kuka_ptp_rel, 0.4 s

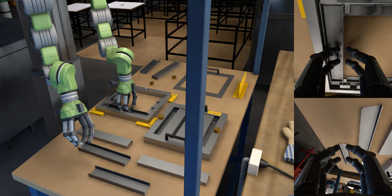R joints 35 -13 19 112 145 109 26, 426 -438 101, 39 -27 -88, 15 96 -23, 14, tips 18 -15 146, 18 15 147, -18 14 146, -18 -14 146. L joints -40 -3 26 82 134 130 84, 381 -68 22, 0 -3 -100, 0 100 -3, 12, tips 18 14 146, 18 -15 146, -18 -14 146, -18 14 146. Torso joints 802. Base. Camera 1030 -998 709, -44 75 -49, 88 47 -5

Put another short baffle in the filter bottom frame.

R: PTP_REL {A1 -2.03, A2 5.67, A3 1.06, A4 -6.55, A5 -3.18, A6 5.32, A7 -2.38}
R: GRIP(14.1)
L: PTP_REL {A1 0.93, A2 -2.39, A3 4.32, A4 2.24, A5 -4.06, A6 6.30, A7 -4.06}
L: GRIP(13.4)
L: SET_thumb({thumb_x 0.0, thumb_y 1.6, thumb_z 0.0})
L: SET_middle({middle_x 0.0, middle_y -1.3, middle_z 0.0})
